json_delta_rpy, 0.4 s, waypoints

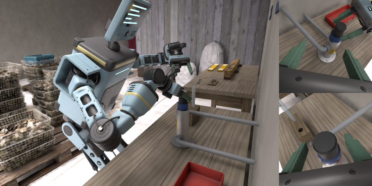R 524 -63 257, 49 63 -60, 79 -61 1, 74. L 501 86 341, 39 -72 -57, -88 -47 -1, 75. Base. Camera 659 -931 566, -37 88 -31, 93 37 -5

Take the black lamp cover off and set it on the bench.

{"right": {"position": {"x": 8.9, "y": 12.3, "z": -11.1}, "rotation": {"roll": 0.1, "pitch": -0.1, "yaw": -0.1}}, "left": {"position": {"x": -0.2, "y": -0.2, "z": 0.1}}, "base": {"forward": -0.3, "left": 0.1, "turn_left": 0.0}}
